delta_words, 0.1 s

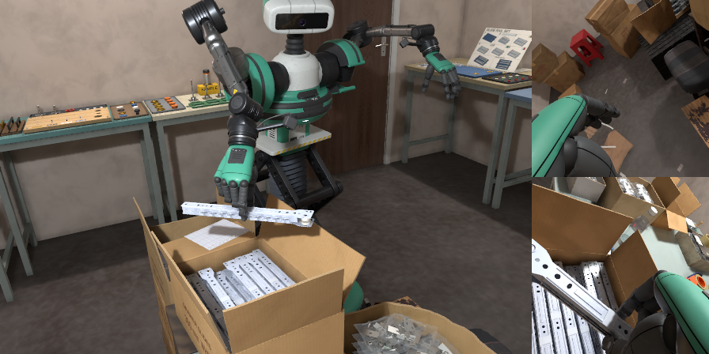R -65 434 823, 1 100 0, -25 0 -97, 9, tips 18 31 124, 15 64 126, 7 45 63, -10 43 56, -22 42 51. L 578 373 1523, 0 100 1, -45 -1 89, 96, tips 15 12 123, 21 -106 124, 4 -106 125, -13 -107 122, -28 -104 102. Base. Camera 1483, -2 40 92, 100 5 0

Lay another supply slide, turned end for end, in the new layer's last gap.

R left 3 down 1 near 28 cw 19 close 9t503540479i509458476m500500501r500500500l500500500 L right 0 tipaway 0 B500500500
